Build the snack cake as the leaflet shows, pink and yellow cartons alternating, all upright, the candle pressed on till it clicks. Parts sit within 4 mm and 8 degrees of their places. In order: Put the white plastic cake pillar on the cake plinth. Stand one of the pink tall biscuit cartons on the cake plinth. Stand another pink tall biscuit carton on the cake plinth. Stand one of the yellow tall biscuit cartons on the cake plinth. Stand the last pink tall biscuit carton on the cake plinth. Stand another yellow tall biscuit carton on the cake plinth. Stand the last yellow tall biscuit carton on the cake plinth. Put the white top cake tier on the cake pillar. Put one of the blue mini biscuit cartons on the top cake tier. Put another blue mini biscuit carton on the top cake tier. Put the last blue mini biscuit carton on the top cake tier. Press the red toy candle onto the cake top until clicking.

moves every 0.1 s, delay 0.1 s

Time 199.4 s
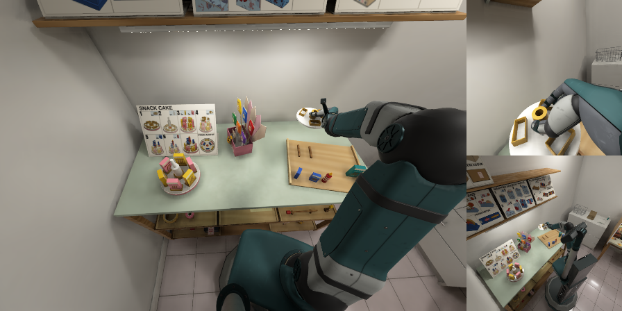C553 R597613402467557575592500540015t515525624i515566625m507545563e563537279 E519554

R456469511500492500500
R453473510500491500500
R451477509500491500500
R448482507500491500500
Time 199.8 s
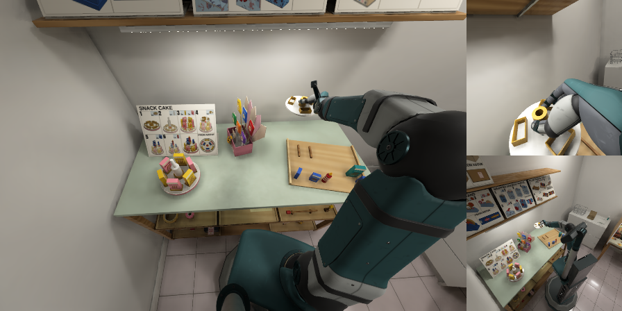C553 R578601406459558571586500550015t515525624i515566625m507545563e558534275 E519554

R447484506501491500500
R446487504501490500500
R445490502500490500500
R445491500500490500500
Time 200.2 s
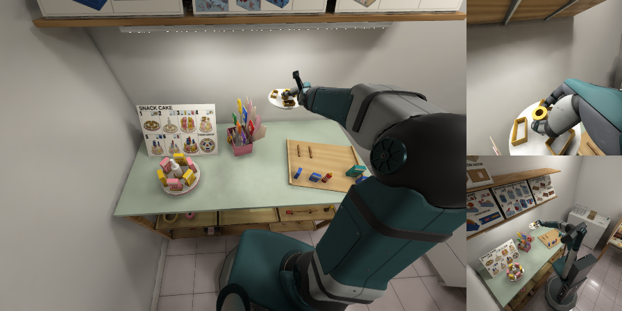C553 R556594408450557565579500562015t515525624i515566625m507545563e554533274 E519554

R445492499500490501500
R445494497500490501500
R445496494500490500500
R445497492500490500500
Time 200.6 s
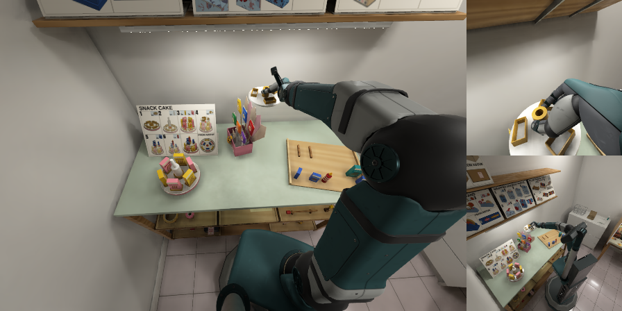C553 R533592407441557557569500572015t515525624i515566625m507545563e550533273 E519554

R445498490500490501500
R445499488500490501500
R446500486500490500500
R447500485500490500500
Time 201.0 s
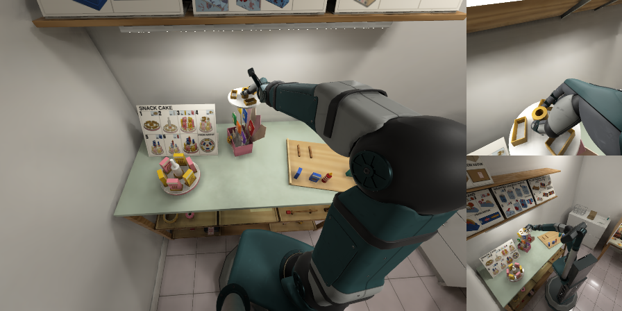C553 R510591403433557548558500581015t515525624i515566625m507545563e546533272 E519554

R447501483500490500500
R448502481500490501500
R448502479500490501500
R449503477500490500500
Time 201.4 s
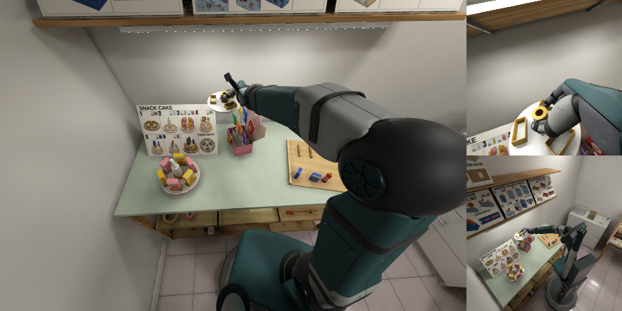C553 R488592395427557538546500589015t515525624i515566625m507545563e542533271 E519554

R450504476500490500500
R451505474500490500500t501519495
R452507472500490500500
R454508471500490501500
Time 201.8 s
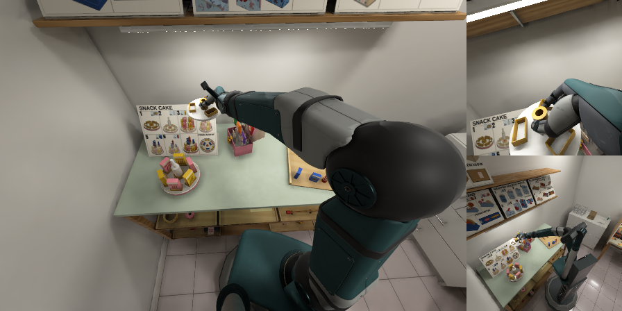C553 R467594385423558527533500594015t515525624i515566625m507545563e538534271 E519554

R455510470500491501500
R457513468499491500500
R458516467500491500500
R461522468500491500500
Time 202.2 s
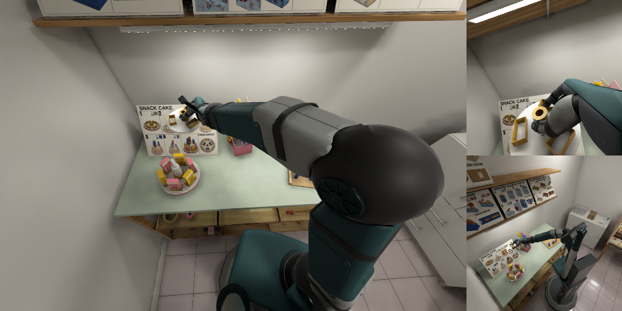C553 R449599372420557516520500598015t515525624i515566625m507545563e534534270 E519554

R465529470500492500500
R471537474500493500500
R478544480500495500500
R483547484500496501500
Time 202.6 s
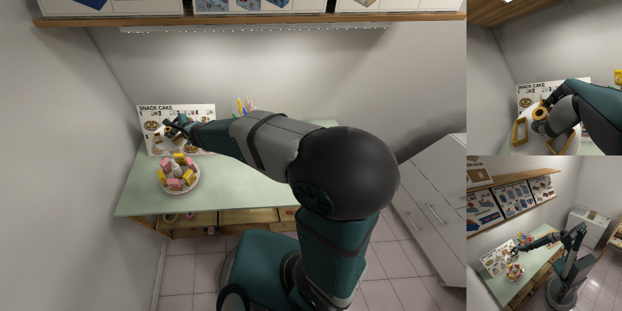C553 R435613360419558507509500600015t515525624i515566625m507545563e526538274 E519554

R486546486500497501500
R490539489500497500500
R494529493
R498518497
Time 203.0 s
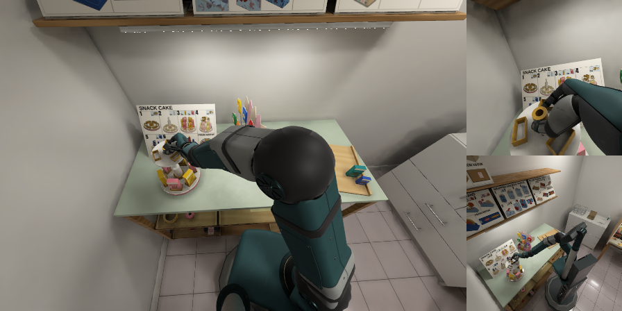C553 R430631355418557504504500600015t515525624i515566625m507545563e518543280 E519554

hold
hold
hold
R500499500
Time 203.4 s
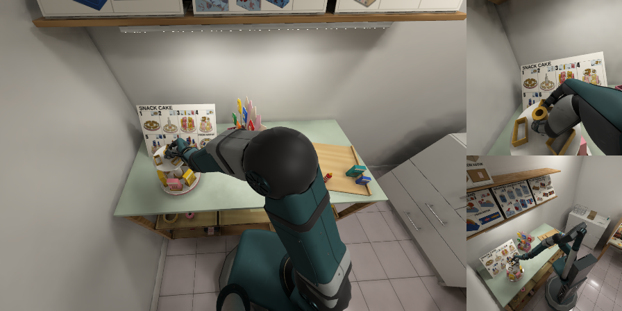C553 R430634355418557503504500600015t515525624i515566625m507545563e517544280 E519554

hold
hold
hold
hold
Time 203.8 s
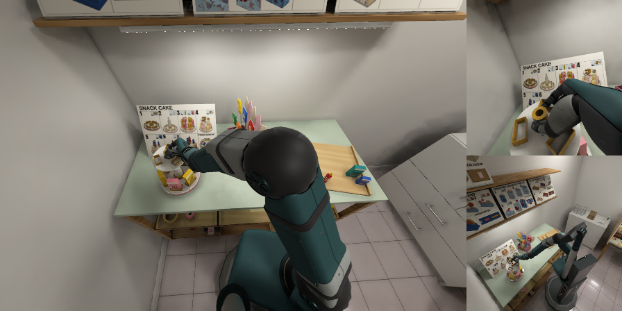C553 R430634355418557503504500600015t515525624i515566625m507545563e517544280 E519554

hold
R500499499
hold
hold
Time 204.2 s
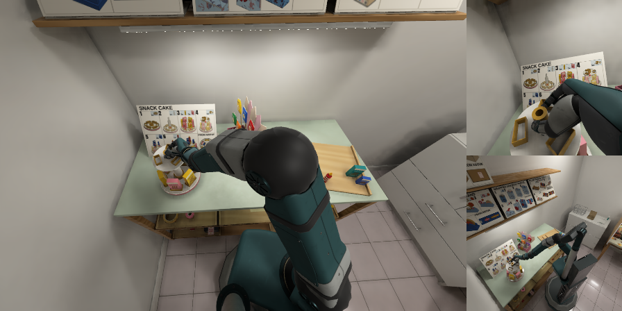C553 R430634355418557503504500600015t515525624i515566625m507545563e517544280 E519554

hold
R500504500
R500508500
R500509500
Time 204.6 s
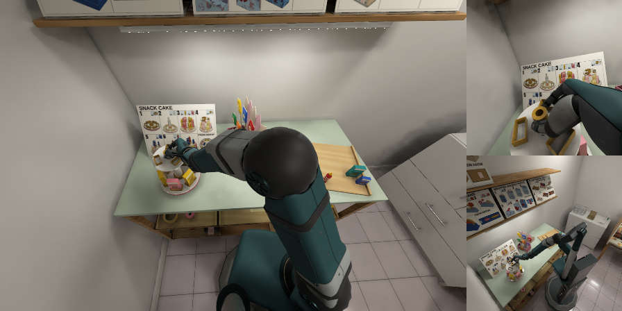C553 R429635355418557503504500600015t515525624i515566625m507545563e516545281 E519554

R500509500499500500500
R500509500
R500509500
R500509500
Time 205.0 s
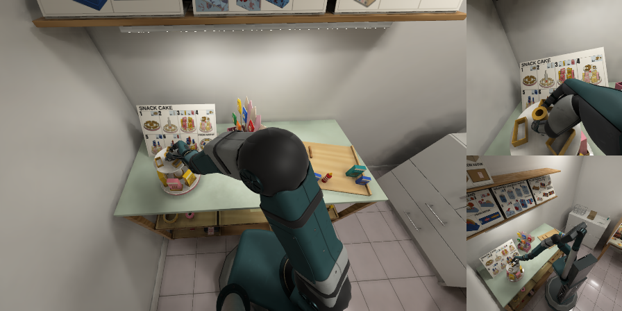C553 R429640355418557503504501600015t515525624i515566625m507545563e515547283 E519554

R500509500
R500509500
R500509500
R501509500
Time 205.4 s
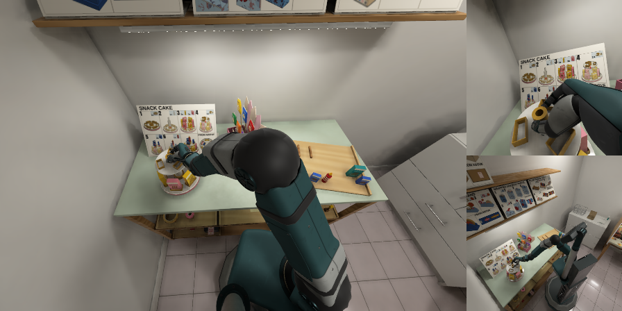C553 R429644355418557503504501600015t515525624i515566625m507545563e513549285 E519554

R501509500
R501509499
R500509499
R500509500
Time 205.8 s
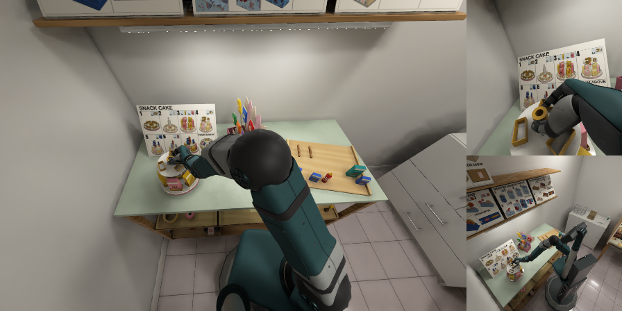C553 R429648355418557503504501600015t515525624i515566625m507545563e511551286 E519554

R500509500
R501509500
R501509500
R500509500
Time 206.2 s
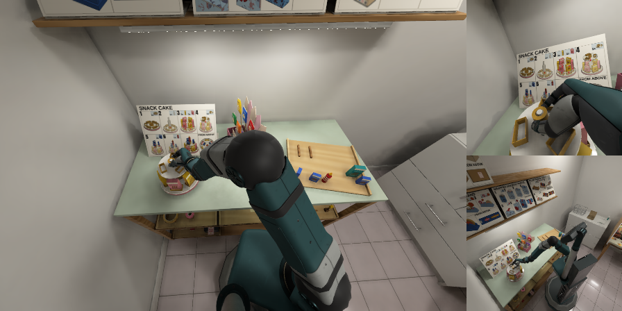C553 R429652355418557503504501600015t515525624i515566625m507545563e510553288 E519554

R500508500
R501505500
R501501500
hold
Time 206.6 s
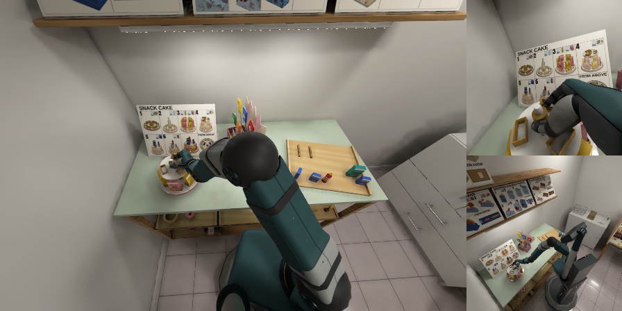C553 R429655355418557503504501600015t515525624i515566625m507545563e509555289 E519554

hold
hold
R500500500500498495500t501515496i502487496
R499499500500496490500t501512497i502489497
R498498500500494486500t500510498i501491498
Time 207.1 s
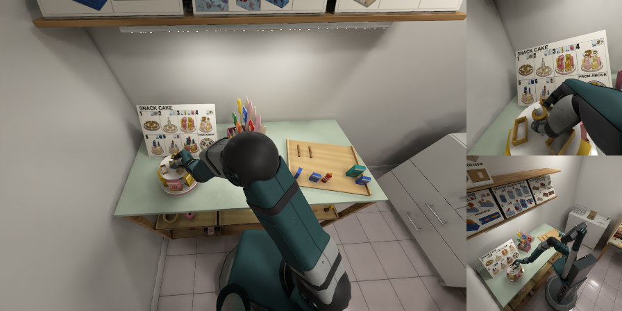C553 R429655355421561502502500600015t515525624i515566625m507545563e509554288 E519554

R498498501500493485500t500508498i501492498
R498498501501492485500t500507499i501493499
R497498501501491485500t499506499i501494499m500500501
R497498500501490485500
